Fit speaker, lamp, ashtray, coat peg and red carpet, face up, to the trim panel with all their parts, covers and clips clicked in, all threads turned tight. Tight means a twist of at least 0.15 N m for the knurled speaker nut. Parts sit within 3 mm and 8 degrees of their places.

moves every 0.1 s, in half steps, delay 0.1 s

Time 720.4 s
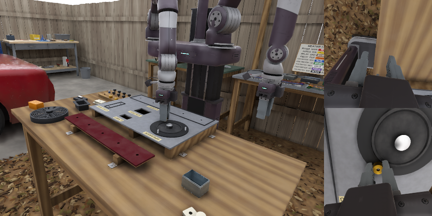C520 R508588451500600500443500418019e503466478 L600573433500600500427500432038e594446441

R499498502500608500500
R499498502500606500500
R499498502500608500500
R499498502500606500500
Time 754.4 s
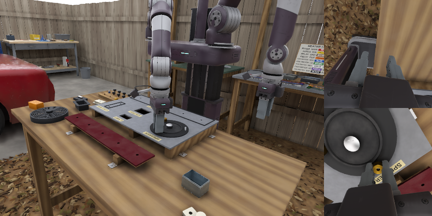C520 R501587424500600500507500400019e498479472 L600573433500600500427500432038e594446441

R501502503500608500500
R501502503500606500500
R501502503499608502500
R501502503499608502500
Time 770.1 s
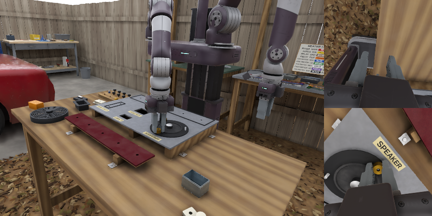C520 R501588424500600500400500491019e498479472 L600573433500600500427500432038e594446441

R500498504499608502500
R500498504500608500500
R500498504500606500500
R500498504499606502500
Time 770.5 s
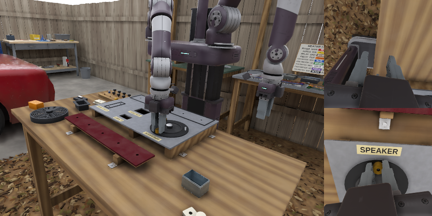C520 R501588424500600500423500564019e499479472 L600573433500600500427500432038e594446441

R500498504499606502500
R500498504500606500500
R500498504500606500500
R500498504500608500500
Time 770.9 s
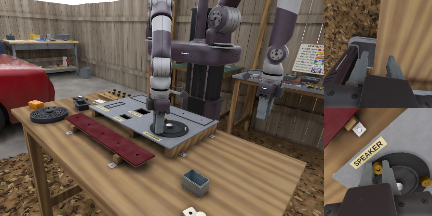C520 R501588424500600500490500600019e499479472 L600573433500600500427500432038e594446441

R500498504500608500500
R501498503499608502500
R501498503499608502500
R501498503497606501500
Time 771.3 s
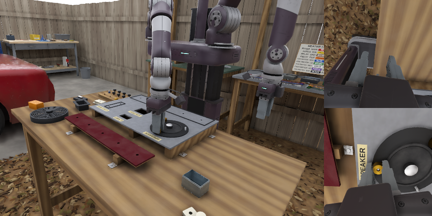C520 R501588424500600501564500577019e499480471 L600573433500600500427500432038e594446441

R501498503498600499500
R501498503500564500500
R501498503500526500500
hold
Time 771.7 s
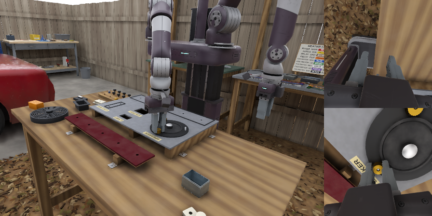C520 R501588424500600501592500538019e499480472 L600573433500600500427500432038e594446441

hold
R499498502500498500511
hold
hold
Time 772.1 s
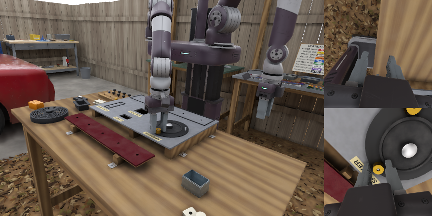C520 R501588424500600501592500539030e499480471 L600573433500600500427500432038e594446441

hold
R500498504500494500500
R500498504500458500500
R499498502500416500500
R499498502500396500500
